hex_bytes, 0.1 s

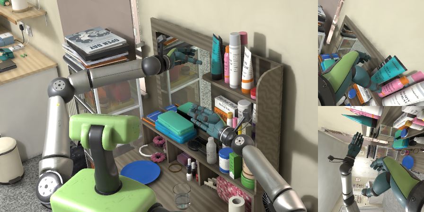R 48 824 1442, -89 -38 24, 14 28 95, 76, tips 15 1 124, 21 92 125, 4 92 125, -12 93 122, -28 94 107. L 80 730 1699, 95 27 17, 18 1 -98, 96, tips 15 9 124, 21 -101 125, 4 -103 125, -12 -103 122, -28 -102 103. Camera 1413, -4 48 88, 100 9 0

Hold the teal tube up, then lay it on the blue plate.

8008008008008008003498008008008008008008008008008008008008008008007FE8058BB80D8A87FA1828017E28007FF82080180081980080081A800800816810
